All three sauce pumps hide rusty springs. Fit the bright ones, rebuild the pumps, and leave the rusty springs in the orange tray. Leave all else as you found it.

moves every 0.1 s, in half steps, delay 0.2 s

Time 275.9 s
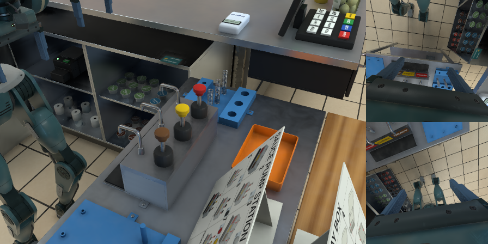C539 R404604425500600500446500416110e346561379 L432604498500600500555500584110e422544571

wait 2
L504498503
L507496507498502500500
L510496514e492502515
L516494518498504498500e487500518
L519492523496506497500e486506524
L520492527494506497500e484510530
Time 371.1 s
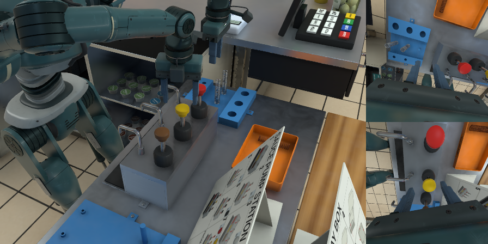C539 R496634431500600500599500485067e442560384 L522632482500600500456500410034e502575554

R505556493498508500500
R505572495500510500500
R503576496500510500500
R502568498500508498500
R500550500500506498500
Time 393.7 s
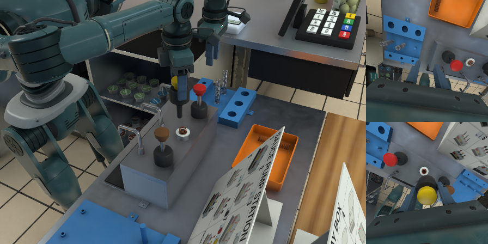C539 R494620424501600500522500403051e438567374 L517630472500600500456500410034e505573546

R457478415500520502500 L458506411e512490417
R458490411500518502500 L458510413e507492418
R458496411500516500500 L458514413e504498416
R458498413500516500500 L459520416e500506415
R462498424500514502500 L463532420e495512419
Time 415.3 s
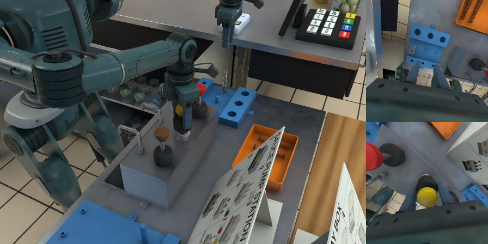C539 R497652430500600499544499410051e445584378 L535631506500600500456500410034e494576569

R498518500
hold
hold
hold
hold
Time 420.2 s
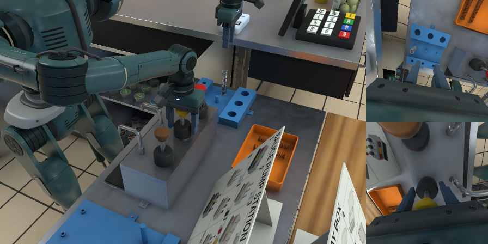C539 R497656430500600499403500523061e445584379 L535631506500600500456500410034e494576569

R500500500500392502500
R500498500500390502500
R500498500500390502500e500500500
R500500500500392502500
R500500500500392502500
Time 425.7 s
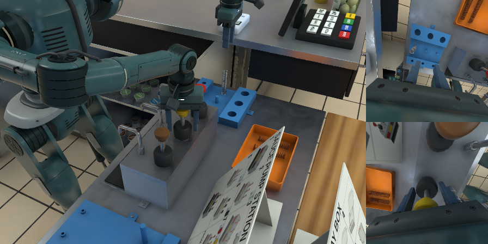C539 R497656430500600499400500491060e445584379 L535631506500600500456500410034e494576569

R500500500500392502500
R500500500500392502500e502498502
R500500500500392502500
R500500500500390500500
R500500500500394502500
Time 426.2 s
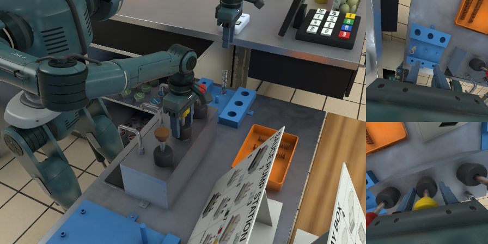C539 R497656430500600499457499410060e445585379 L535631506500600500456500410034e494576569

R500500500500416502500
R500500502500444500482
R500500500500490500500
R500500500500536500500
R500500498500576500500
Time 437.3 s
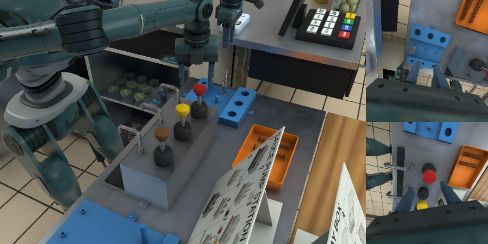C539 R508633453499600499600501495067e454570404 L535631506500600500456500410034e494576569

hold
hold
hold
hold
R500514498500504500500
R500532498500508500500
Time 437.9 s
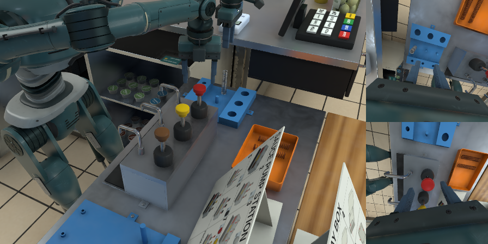C539 R509634455500600500600500493067e454570406 L535631506500600500456500410034e494576569

R501556496500512500500
R503574496500514500500
R502578498500516500500
R500568500500514500500
R498548500500510500500
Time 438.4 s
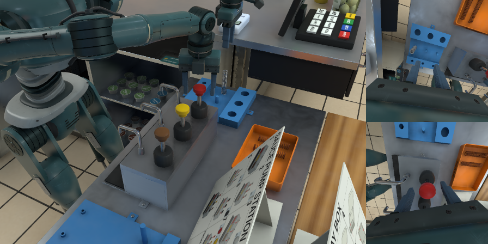C539 R509648454499600499599501483067e456578406 L535631506500600500456500410034e494576569

R500530500500506498500
R500514498500504498500
hold
hold
R500498500500500500476
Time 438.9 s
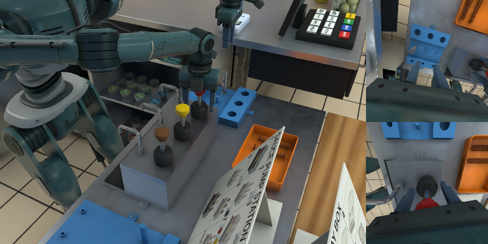C539 R509657454500600500597500475067e456582406 L535631506500600500456500410034e494576569

hold
R500500500
hold
hold
hold
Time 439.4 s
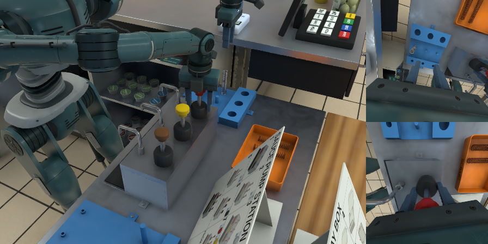C539 R509657454500600500597500475050e456582406 L535631506500600500456500410034e494576569

R500500500500452502500
R500500500500406502490
R498500500500392502500
R498500500499392504500
R498500500499390504500
R496500499497390504500
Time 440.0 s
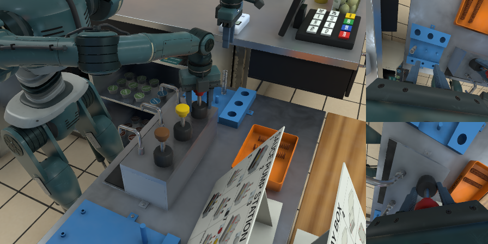C539 R509657454500600500592500540050e456584405 L535631506500600500456500410034e494576569

R496500499497390504500
R496500499497392504500
R496500499497392504500
R496500497495392503500
R494500497495390503500
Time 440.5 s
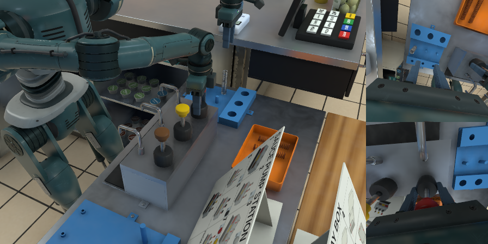C539 R510657455501600501511499599050e456586404 L535631506500600500456500410034e494576569

R494500497495390503500
R494502497494390503500
R497502495494392501500
R497502495496392501500
R497502495496392501500
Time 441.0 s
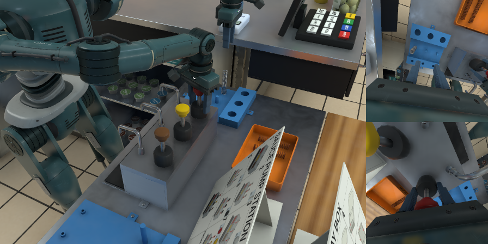C539 R510657455500600502426499567050e456588404 L535631506500600500456500410034e494576569

R497502495496392499500
R497502495496392499500
R499502496498392500500
R499502496498392500500
R499502496498392500500
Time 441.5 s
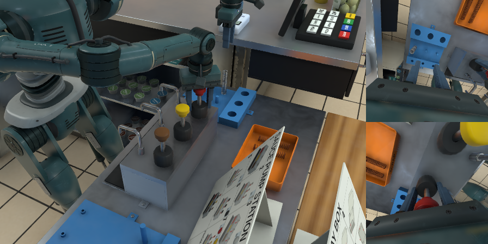C539 R509657455499600501408499460050e456589404 L535631506500600500456500410034e494576569

R499502496498394500500
R499502496498414500500
R501502496498444502510
R501502496498490502500
R500502498498536500500
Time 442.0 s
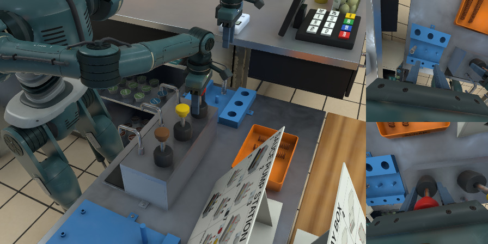C539 R509656455500600500475500403050e456590404 L535631506500600500456500410034e494576569

R500500500500576498500
R500498500500600498500
R500500500500608500500
R500500502500608500500
R500500500498608498500e502490502
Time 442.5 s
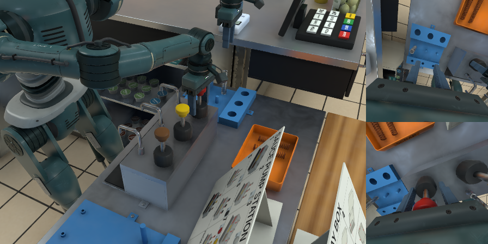C539 R509657454500600500427500431060e456590404 L535631506500600500456500410034e494576569

R500500500498608498500
R500500500500608498500
R500500500500610498500
R500498498500610498500
R500500500500608498500
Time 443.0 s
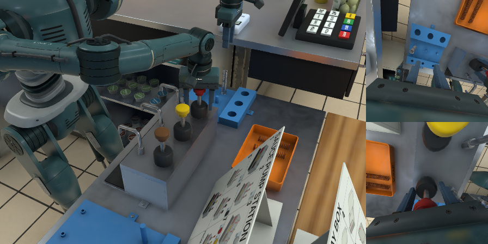C539 R509657454500600499402500518060e456588404 L535631506500600500456500410034e494575569

R502500500500608498500e500492502
R502500500500608498500
R500500500500608500500
R500500500500610500500
R500500500500610498500
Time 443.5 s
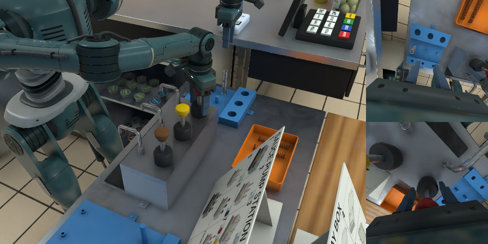C539 R509657454500600500476500597060e456586404 L535631506500600500456500410034e494575569

R500500500500608498500e501488504
R500500500500608498500
R500498500500608500500
R500498500500610500500
R500500502500606498500
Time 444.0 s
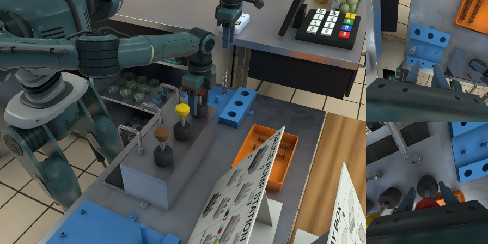C539 R509657454500600500572500570060e456584405 L535631506500600500456500410034e494576569

R500500500498586498500
R500500500500558500482
R500500500500510500500
R500500500500462502500
R498500500500424502500
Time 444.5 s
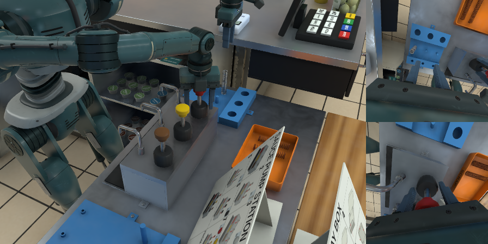C539 R509657454500600500600500501052e456582406 L535631506500600500456500410034e494576569

R498500500500402502500
R498500500500392502500
R498500500499390504500
R498500500499390504500
R496500499497392504500
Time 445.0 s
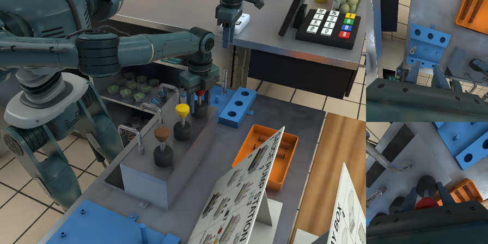C539 R510656454500600500567500574051e456585405 L535631506500600500456500410034e494576569

R496500497498392502500
R496500497497390504500
R496500497497392504500
R496500497498392502500
R496500497498390502500
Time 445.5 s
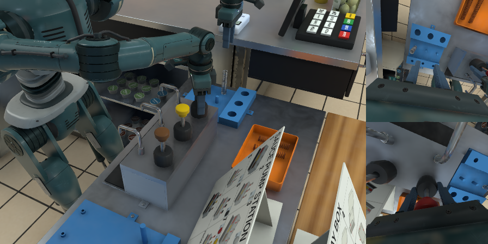C539 R510656455500600501480499598051e456587404 L535631506500600500456500410034e494576569

R496500497498390502500
R497500495498392502500
R497500495498392502500
R497500495498392502500
R497500495498390502500
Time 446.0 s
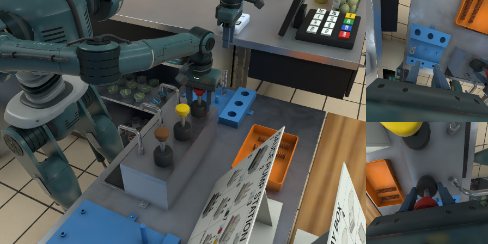C539 R510656455500600501402500522051e456588404 L535631506500600500456500410034e494576569

R499500496498390502500
R499500496498392502500
R499500496498392502500
R499500496498390502500
R499500496498390502500
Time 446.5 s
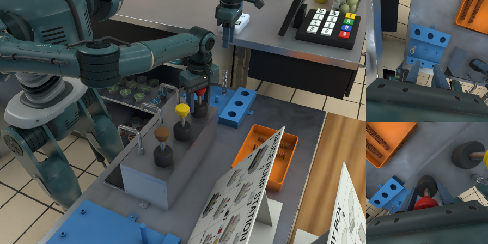C539 R509656455500600501425500434051e456589403 L535631506500600500456500410034e494576569

R499500496498400502500
R498502498498438502500
hold
R498502498498496502500
hold
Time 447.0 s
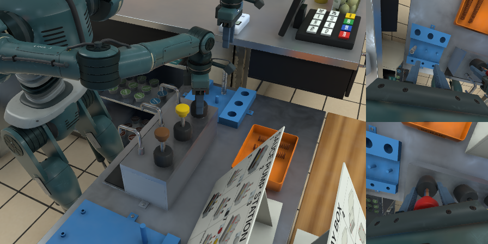C539 R509656455500600501505501400051e456590403 L535631506500600500456500410034e494576569

hold
R498502498498524500510
R498502498498552500509
R500500500498578500500
R502498500498598500500
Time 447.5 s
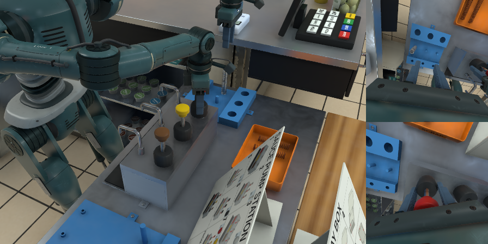C539 R509656454500600501499501400056e456590403 L535631506500600500456500410034e494576569

R500500500498608500500e501490504
R500500500500610500500
R500500500500608498500
R500500500500608498500
R500498498500608498500
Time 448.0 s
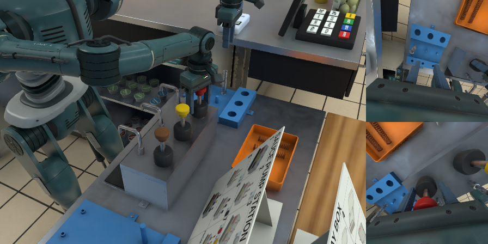C539 R509656454499600500420499440060e456589404 L535631506500600500456500410034e494576569

R500500498500608498500
R500500500500608498500
R500500502500608500500
R502500500500610500500
R502500500498608498500e501488506
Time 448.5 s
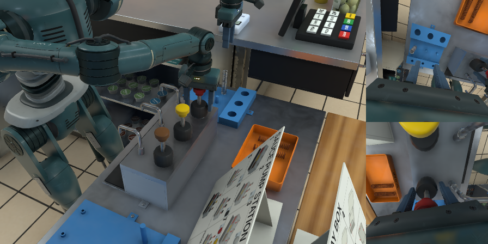C539 R509656454500600500412500548060e456588404 L535631506500600500456500410034e494576569

R500500500498608498500
R498498500500610498500
R500498500500610498500
R500500500500608498500
R500502500500608498500
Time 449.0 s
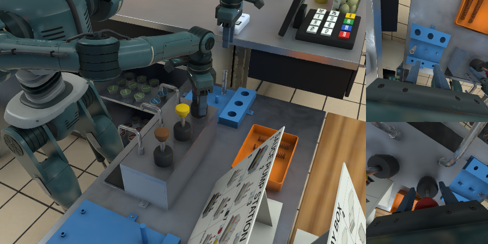C539 R509656454500600500487500599060e456586404 L535631506500600500456500410034e494576569

R500500500500608500500
R500500500500608500500
R500500500500608498500
R500500500500610498500
R500498500500606500500
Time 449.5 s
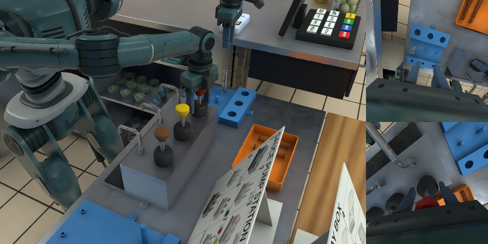C539 R509656454499600500579501561060e456584405 L535631506500600500456500410034e494576569

R500500502500584500500
R500500500500556500482
R500500500500510500500
R500500500500464500500
R500500500500424500500
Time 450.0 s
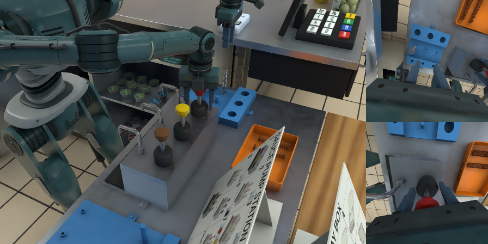C539 R509656454499600500598501481059e456582406 L535631506500600500456500410034e494576569

R498500500500400502500
R498500500500392502500
R498500500500392502490
R498500500499390504500
R496500499499390504500
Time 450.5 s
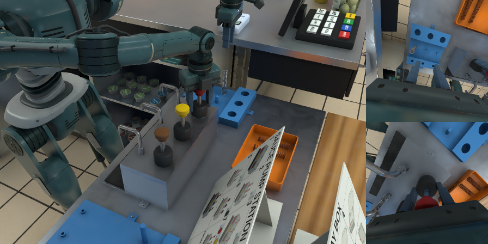C539 R510656454500600500587500549050e456584405 L535631506500600500456500410034e494576569

R496500499497392504500
R496500499497392504500
R494500497497392504500
R494500497497390504500
R494500497495390503500
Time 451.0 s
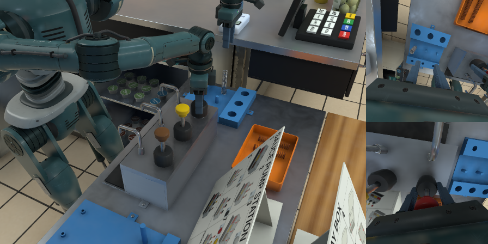C539 R510656455501600501501499600050e456586404 L535631506500600500456500410034e494576569

R494500497495392503500
R495500495495392503500
R497500495496392501500
R497500495496390501500
R497500495496390501500
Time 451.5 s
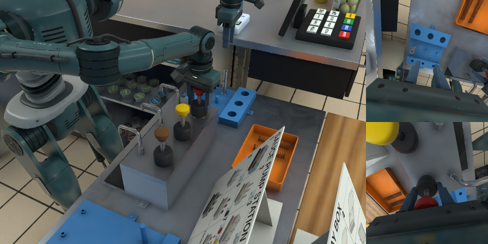C539 R510656455500600502414499551050e456588403 L535631506500600500456500410034e494576569

R497500495496392501500
R499500494496392501500
R499500494496392501500
R499500496498390500500
R499500496498392500500
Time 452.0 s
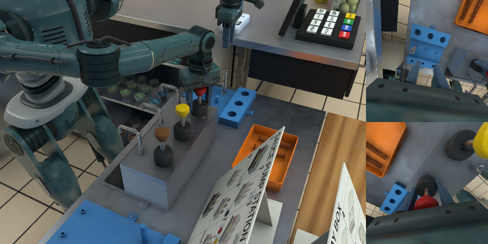C539 R509655455499600501418500442050e456589403 L535631506500600500456500410034e494576569

R501500496498392502500
R501500496498392502500
R501500496498400500500
R500502498498438500500
hold
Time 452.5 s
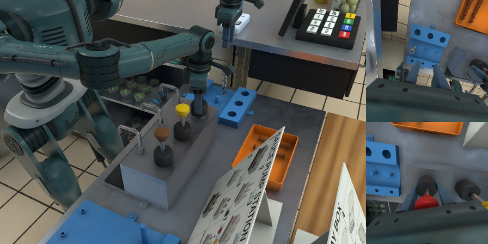C539 R509655455499600501499501400050e456590403 L535631506500600500456500410034e494576569

R500502498
R500502498498500500500
hold
R500502498498504500511
R500502498498524500500
R500500500498548500500
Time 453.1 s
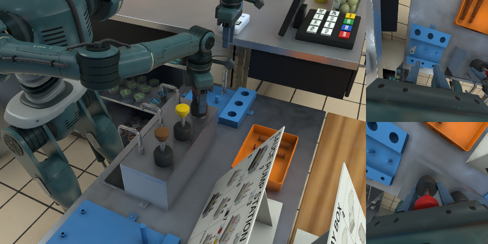C539 R509655454499600501526501403050e456590403 L535631506500600500456500410034e494576569

R500498502498576500500
R500500500500598498500e502490500
R500500500500608498500
R500500500500608498500
R500500500500608498500
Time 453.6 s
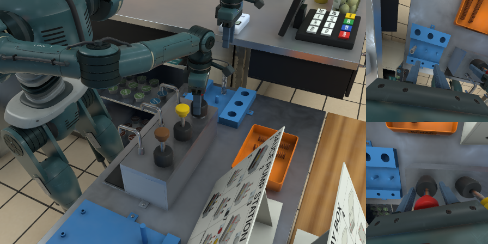C539 R509655454499600500471500404061e456589403 L535631506500600500456500410034e494576569

R500500500500608498500
R500500500500610500500
R500498500500608500500
R500498500500608498500
R500500500498608498500
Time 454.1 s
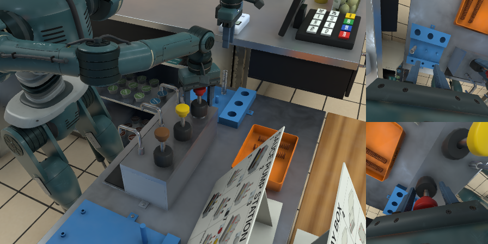C539 R509655454499600500401499487061e456588404 L535631506500600500456500410034e494576569

R500500500500608500500
R502500500500610498500
R502500498500610498500
R500500500500608498500e501486504
R500500500500608498500
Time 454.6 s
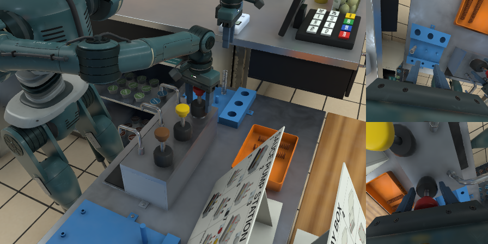C539 R509655454500600500439500579061e456587404 L535631506500600500456500410034e494576569

R500500502500608500500
R500500500500610500500
R500500500498610498500
R500500500498608498500
R500500500500608498500
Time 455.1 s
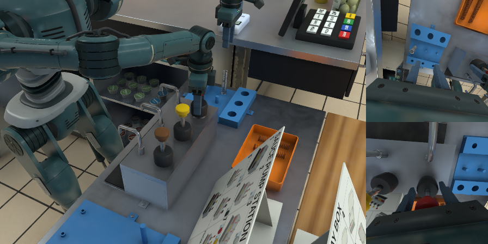C539 R509655454499600500529500596061e456585405 L535631506500600500456500410034e494576569

R500500500500608498500
R500500500500604500500
R500500502500586500500
R500500500500558498482
R500498500500510500500
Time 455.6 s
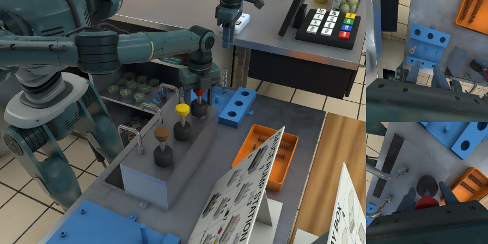C539 R509656454499600500597501525061e456583405 L535631506500600500456500410034e494576569

R500498498500462502500
R498498500500424502500
R498498500500402502500
R498500500500392502500
R498500500499390504500
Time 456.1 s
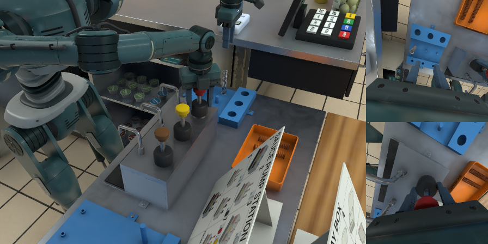C539 R509655454500600499595500531051e456583405 L535631506500600500456500410034e494576569

R496500499499390504500
R496500499497392504500
R496500499497392504500
R496500497497392504500
R496500497497390504500
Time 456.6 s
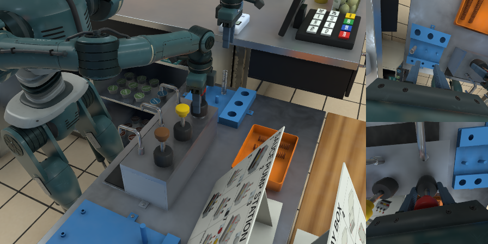C539 R510655455501600501521499598051e456585404 L535631506500600500456500410034e494576569

R496500497497392504500
R496500497498392502500
R496500497498390502500
R497500495498390502500
R497500495498392502500
